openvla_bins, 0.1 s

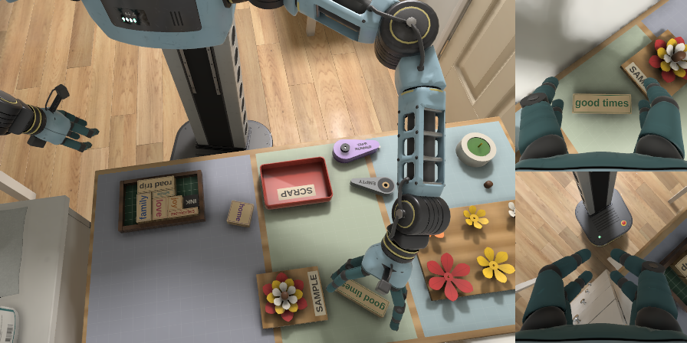R -417 -91 883, 29 9 95, 81 51 -30, 26, tips 19 -21 131, 19 21 131, -19 21 131, -19 -21 131. L 210 250 720, -26 81 52, -85 -45 27, 112, tips 19 66 131, 19 -66 131, -19 -66 131, -19 67 131. Base. Camera 825, -5 -44 -90

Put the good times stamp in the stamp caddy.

128 128 128 128 128 128 59 128 128 128 128 128 128 128 128 128 128 128 128 128 128 128 128 128 128 255 128 128 128 128 128 128 128 128 128 128 128 128 128 128 128
